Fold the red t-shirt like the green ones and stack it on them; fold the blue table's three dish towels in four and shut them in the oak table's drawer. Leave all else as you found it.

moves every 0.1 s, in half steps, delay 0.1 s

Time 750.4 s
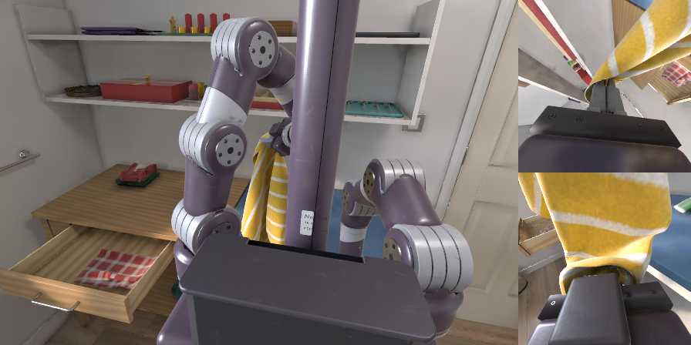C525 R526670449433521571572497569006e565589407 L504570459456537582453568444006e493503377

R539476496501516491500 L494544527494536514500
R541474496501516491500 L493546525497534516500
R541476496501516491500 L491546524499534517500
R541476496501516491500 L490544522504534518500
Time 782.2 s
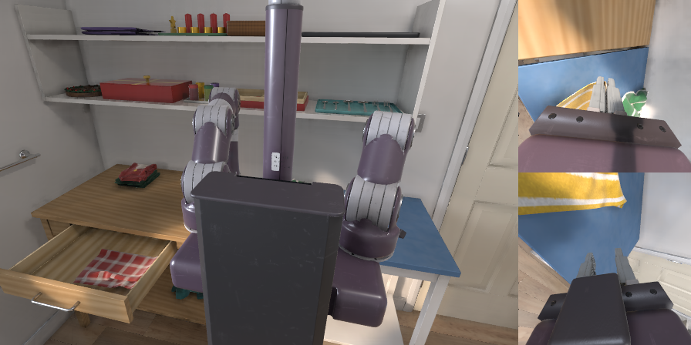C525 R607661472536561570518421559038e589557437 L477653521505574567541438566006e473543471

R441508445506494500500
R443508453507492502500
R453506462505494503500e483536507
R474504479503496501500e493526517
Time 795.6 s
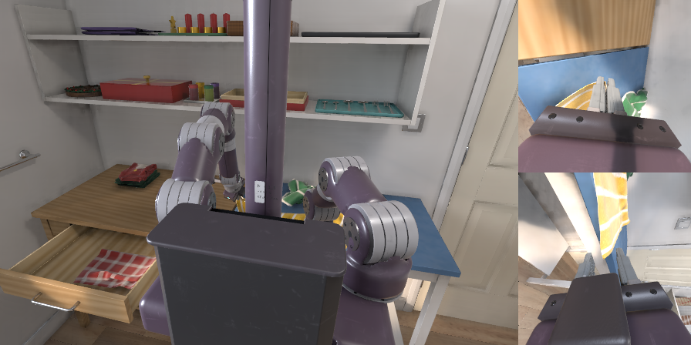C525 R572685455545527585512404524042e544602419 L477654521505575566542438566006e470550450

R518504530
R510500518
hold
hold
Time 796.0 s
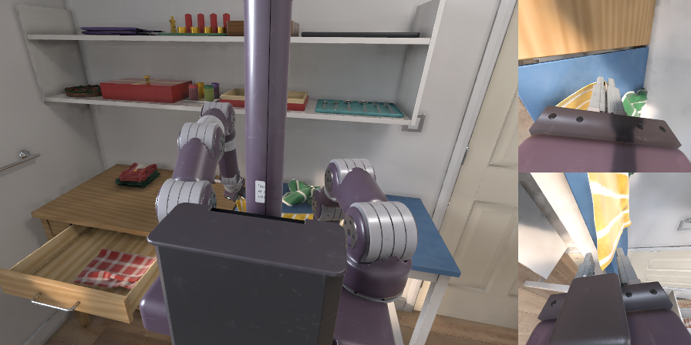C525 R576686462545527585512404524042e549602420 L477654521505575566542438566006e470550450

R501498496500500500486
hold
hold
hold
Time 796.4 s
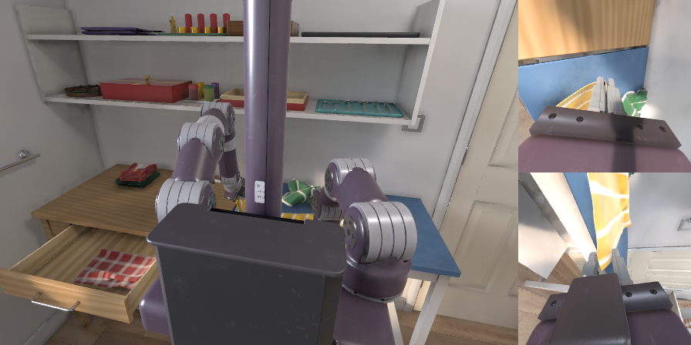C525 R576686462545527585512404524028e549602421 L477654521505575566542438566006e470550450

R499498498500500500486
hold
R500496500500500500493
R500494500500500500493
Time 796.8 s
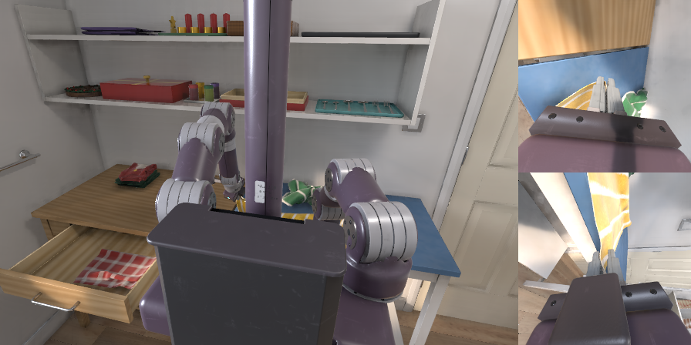C525 R576686462545527585512404524014e549602421 L477654521505575566542438566006e470550450

R499492498500500500495
hold
R502500499
hold
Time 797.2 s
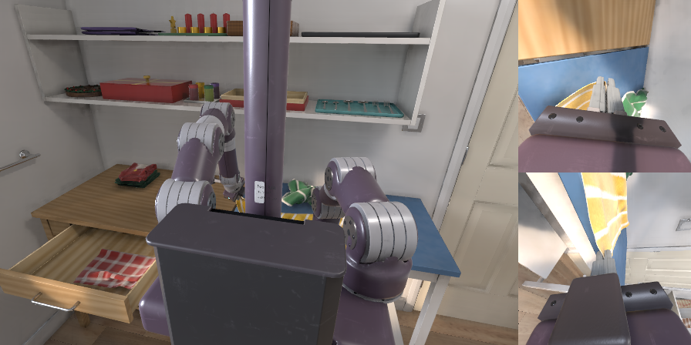C525 R575685462545527585512404524002e549601421 L477654521505574567542438566006e470550451

hold
hold
hold
hold
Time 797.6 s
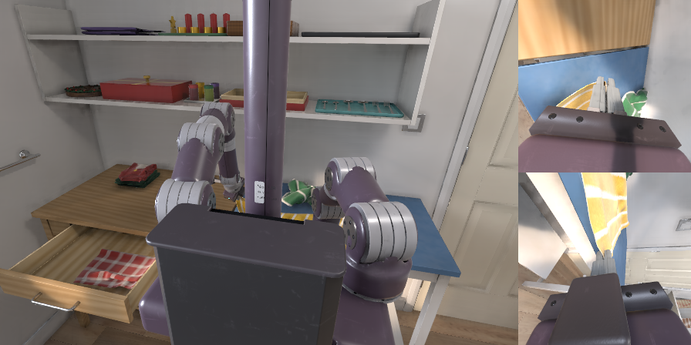C525 R575685462545527585512404524002e549601421 L477654521505575566542438566006e470550451

hold
hold
hold
hold
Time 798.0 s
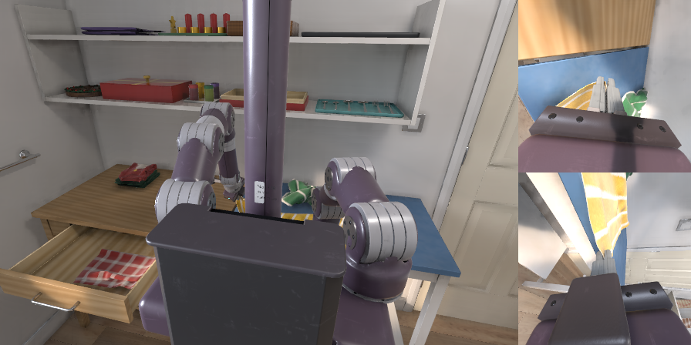C525 R575685462545527585512404524002e549601421 L477654521505574566542438566006e470550451

hold
hold
hold
hold
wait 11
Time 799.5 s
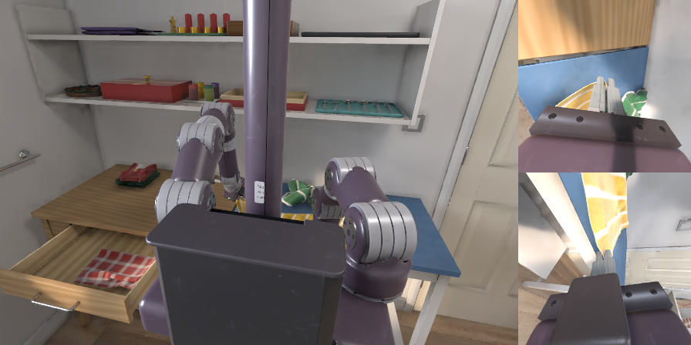C525 R575685462545527585512404524002e549601421 L477654521505574566542438566006e470550451

hold
hold
hold
hold
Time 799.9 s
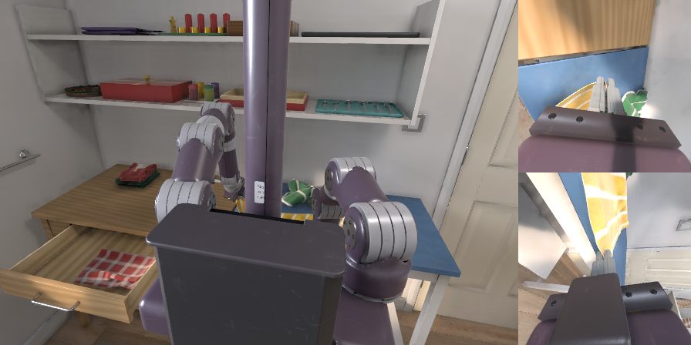C525 R575685462545527585512404524002e549601421 L477654521505574566542438566006e470550451

hold
hold
hold
hold
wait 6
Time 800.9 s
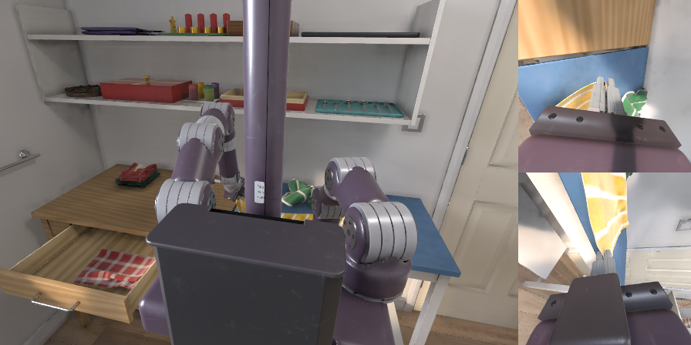C525 R575685462545527585512404524002e549601421 L477654521505574566542438566006e470550451

hold
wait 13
R506480498493496504500 L498484488499498496500
R511458494487492506500 L496468480500494494500
R513446494487490506500 L494460475501492491500
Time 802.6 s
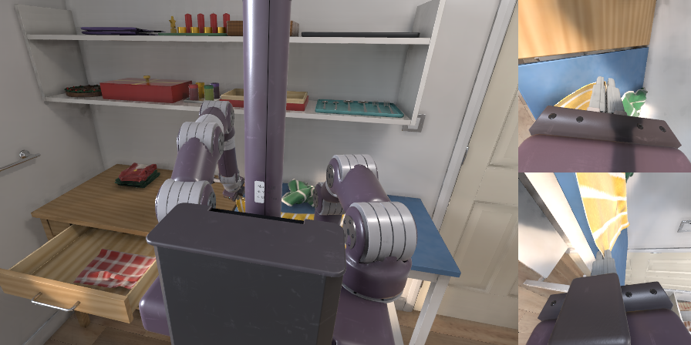C525 R576682462542531585513405527002e550598421 L476652520506575566540437567006e470549450

R512444492489492506500 L495460472499494492500
R512440492487494504500 L494460475498496494500
R512436492485494505500 L495458477499496496500
R513432494485494505500 L494458475499496496500
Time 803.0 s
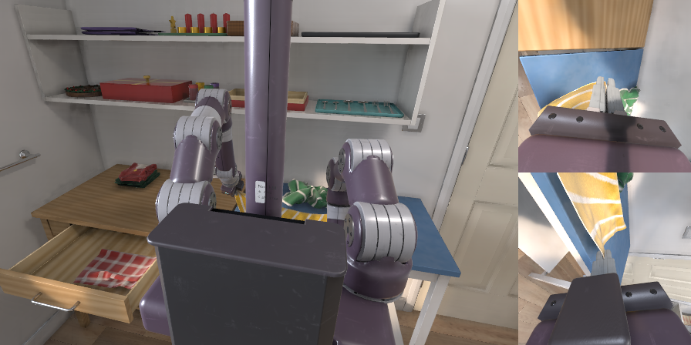C525 R578670460536541584515409538002e557581423 L475643515507574567533435569006e468540446

R515430493486496502500 L496456474497496499500
R515428493486496502500 L496456474497496499500
R515426493485496505500 L496456474497496497500
R514426491485494505500 L494456475
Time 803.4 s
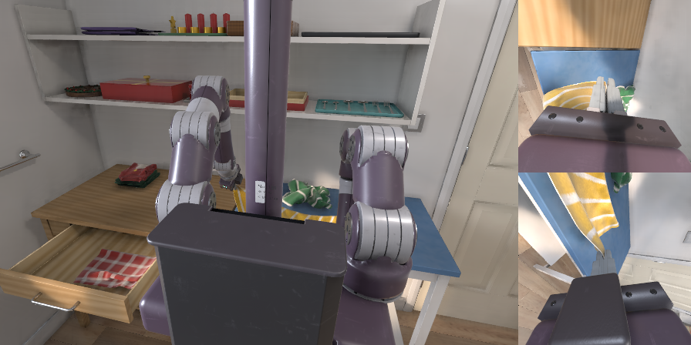C525 R581655459532551580516414548002e563560421 L474635509506575566530436571006e468531440

R514424491484494503500 L495454472497496499500
R513424489484494503500 L495454470497496499500
R513426489485494505500 L495454472499496496500
R513428489485494507500 L495456470499496496500
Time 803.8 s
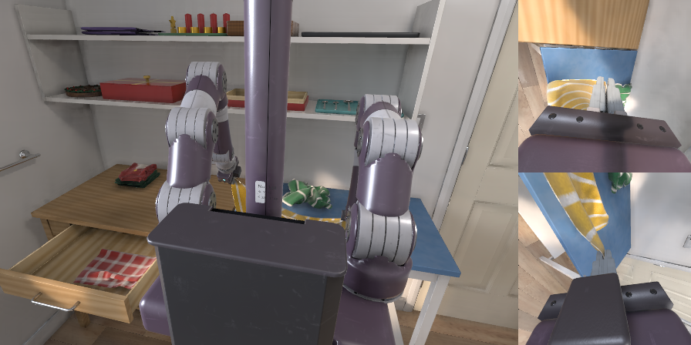C525 R584639457527560575516420558002e567537412 L473625503506576565527436572006e467522433

R512430490485494507500 L495456470
R511428488486496502500 L495454470497498499500
R511426488489498499500 L494450468
R509422489489500499500 L494446466497498499500
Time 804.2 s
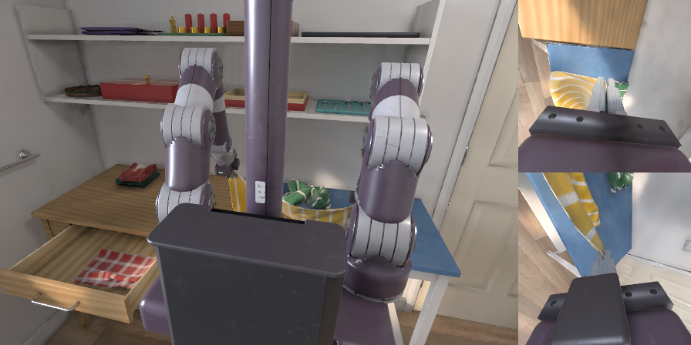C525 R586624456523568570516427566002e567520398 L472615497506577564524437573006e466515424

R510418491490500501500 L494444466497498499500
R509420489490500501500 L494446466
R508424487489500499500 L495448466498498501500
R508432487489500499500 L495452464496498499500
